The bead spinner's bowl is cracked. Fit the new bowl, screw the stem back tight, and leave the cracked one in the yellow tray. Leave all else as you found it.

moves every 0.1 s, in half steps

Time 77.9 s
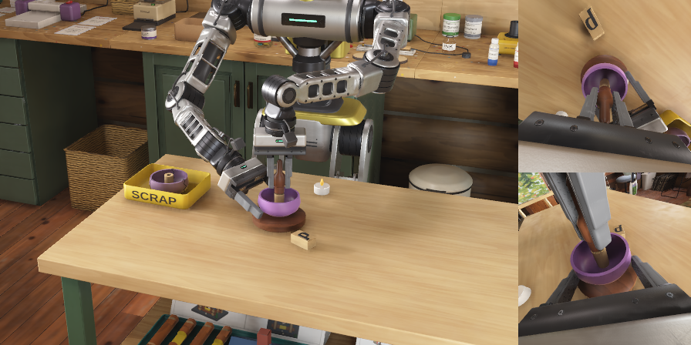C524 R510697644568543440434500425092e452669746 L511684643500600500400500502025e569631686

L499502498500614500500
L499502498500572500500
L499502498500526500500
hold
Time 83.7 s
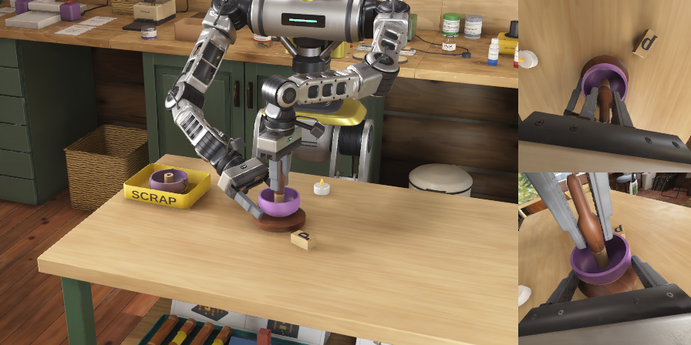C524 R510697644568543440434500425092e452669746 L511684643500600500437500422025e569633687

L500504500502622499500
L500504500500620500500
L500504500500620500500
L500504500502622499500
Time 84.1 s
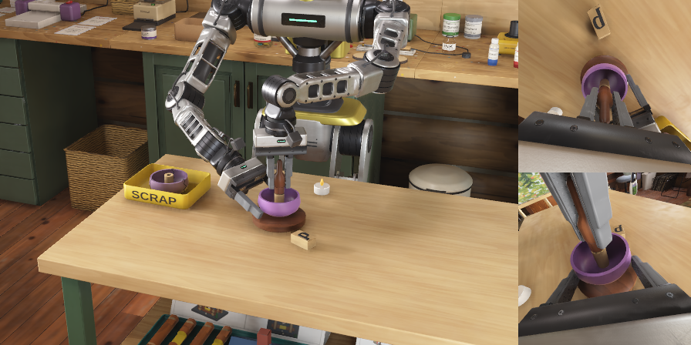C524 R510697644568543440434500425092e452669746 L511684643500600500400500501025e569631686

L500504500502622499500
L500504500500594500500
L500504500500546500500
hold
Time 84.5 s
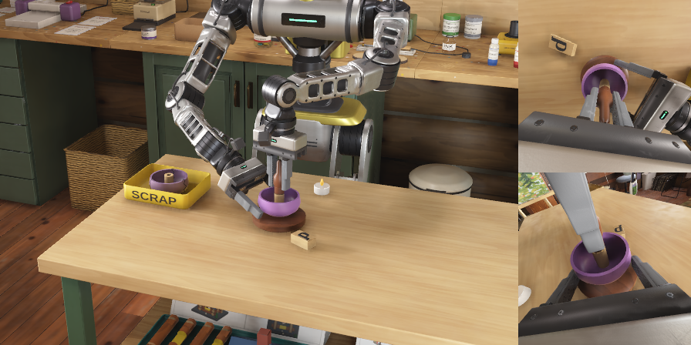C524 R510697644568543440434500425092e452669746 L511684643500600500421500562025e569630686

hold
L500502500500500500519
hold
hold
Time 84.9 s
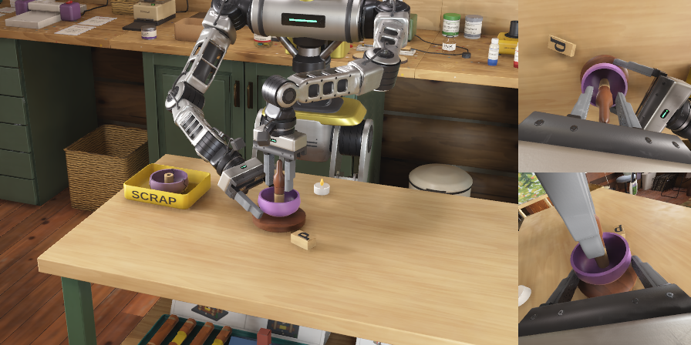C524 R510697644568543440434500425092e452669746 L511684643500600500422500563042e569630686

hold
L499502498500490500500
L499502498500450500500
L499502498502406499500
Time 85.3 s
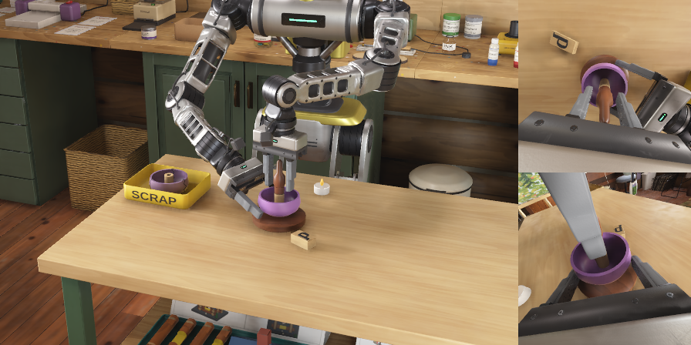C524 R510697644568543440434500425092e452669746 L511684643500600500413500550044e570630686

L499502498502384499500e495510503
L499502498500378500500
L499502498500378500500
L499500498500378500500
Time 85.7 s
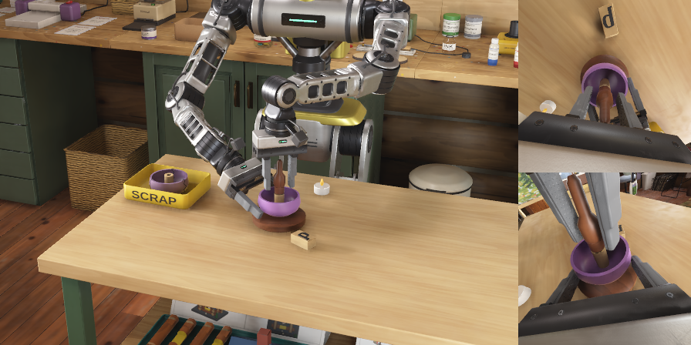C524 R510697644568543440434500425092e452669746 L511684643500600500407500465044e569632686

L499500498500380500500
L499500498500380500500
L499502498500378500500
L499502498500378500500e495514503
